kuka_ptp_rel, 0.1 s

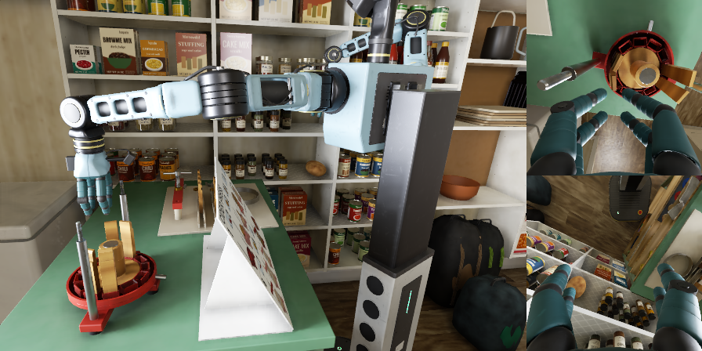R joints -20 147 35 122 -42 66 139, 376 -166 358, 0 0 -100, 0 100 0, 112, tips 19 -66 131, 19 66 131, -19 66 131, -19 -66 131. L joints 88 103 -98 63 -84 81 119, 250 729 198, 2 0 -100, -94 34 -2, 19, tips 19 18 131, 19 -18 131, -19 -17 131, -19 17 131. Torso joints 877. Base. Camera -520 825 507, 76 -57 -31, -59 -81 3

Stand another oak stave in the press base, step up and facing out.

R: PTP_REL {A1 -0.05, A2 0.04, A3 0.02, A4 -0.06, A5 0.01, A6 0.01, A7 -0.01}
L: PTP_REL {A1 0.11, A2 -0.06, A3 3.03, A4 1.16, A5 -1.27, A6 2.82, A7 -1.52}
L: GRIP(18.9)
